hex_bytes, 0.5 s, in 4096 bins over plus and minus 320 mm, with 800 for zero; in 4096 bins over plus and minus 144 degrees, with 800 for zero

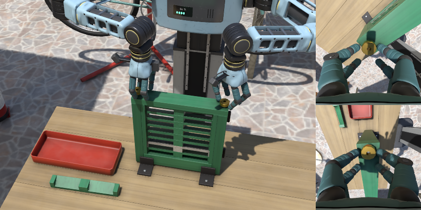R -60 886 983, 0 100 0, 26 0 97, 33, tips 18 -25 131, 19 24 131, -19 24 131, -19 -24 131. L 203 887 941, 0 100 0, -63 0 78, 33, tips 19 25 131, 19 -24 131, -19 -24 131, -19 24 131. Base. Camera 1987, -1 69 72, 100 2 0

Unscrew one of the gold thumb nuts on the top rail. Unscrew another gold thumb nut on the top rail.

83E797803804803B79B4B80080080080080080080080080080080080083B798800807801B6FB50800800800800800800800800800800800800800800800
